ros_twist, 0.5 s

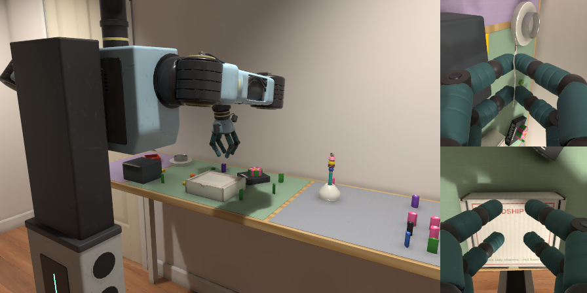R 528 2 940, 13 0 -99, -1 -100 0, 20, tips 19 -18 131, 19 18 131, -19 18 131, -19 -18 131. L 451 361 938, 82 0 -57, 57 0 82, 0, tips 19 6 130, 19 -5 130, -19 -5 130, -19 6 131. Base. Camera -495 -672 1245, 81 55 -22, 56 -83 -1

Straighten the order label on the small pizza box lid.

right_twist: {linear: {x: 0.000, y: 0.000, z: -0.001}, angular: {x: 0.00, y: 0.00, z: 0.00}}
right_gripper: {position: 0.020}
right_thumb: {thumb_x: 0.000, thumb_y: 0.000, thumb_z: 0.000}
right_index: {index_x: 0.000, index_y: 0.000, index_z: 0.000}
right_middle: {middle_x: 0.000, middle_y: 0.000, middle_z: 0.000}
right_ring: {ring_x: 0.000, ring_y: 0.000, ring_z: 0.000}
left_twist: {linear: {x: 0.017, y: -0.234, z: -0.012}, angular: {x: 0.00, y: 0.00, z: 0.00}}
left_gripper: {position: 0.000}
left_thumb: {thumb_x: 0.000, thumb_y: 0.000, thumb_z: 0.000}
left_index: {index_x: 0.000, index_y: 0.000, index_z: 0.000}
left_middle: {middle_x: 0.000, middle_y: 0.000, middle_z: 0.000}
left_ring: {ring_x: 0.000, ring_y: 0.000, ring_z: 0.000}
cmd_vel: {linear: {x: 0.000, y: 0.000}, angular: {z: 0.000}}
